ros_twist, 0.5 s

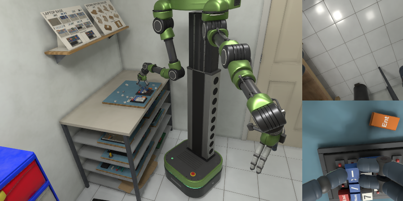R 133 -512 54, 0 -1 -100, -51 86 -1, 12, tips 0 -15 129, 12 14 131, -12 14 130. L 468 760 295, 0 0 -100, -100 0 0, 126, tips 0 75 145, 12 -74 147, -12 -74 147. Base. Camera 1117 954 906, -51 -70 -49, -77 63 -10

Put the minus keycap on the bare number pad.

right_twist: {linear: {x: 0.002, y: 0.003, z: -0.017}, angular: {x: 0.01, y: 0.01, z: -0.02}}
right_gripper: {position: 0.000}
right_thumb: {thumb_x: 0.000, thumb_y: 0.000, thumb_z: 0.000}
right_index: {index_x: 0.000, index_y: 0.000, index_z: 0.000}
right_middle: {middle_x: 0.000, middle_y: 0.000, middle_z: 0.000}
left_twist: {linear: {x: 0.000, y: 0.000, z: 0.000}, angular: {x: 0.00, y: 0.00, z: 0.00}}
left_gripper: {position: 0.126}
left_thumb: {thumb_x: 0.000, thumb_y: 0.000, thumb_z: 0.000}
left_index: {index_x: 0.000, index_y: 0.000, index_z: 0.000}
left_middle: {middle_x: 0.000, middle_y: 0.000, middle_z: 0.000}
cmd_vel: {linear: {x: 0.000, y: 0.000}, angular: {z: 0.000}}
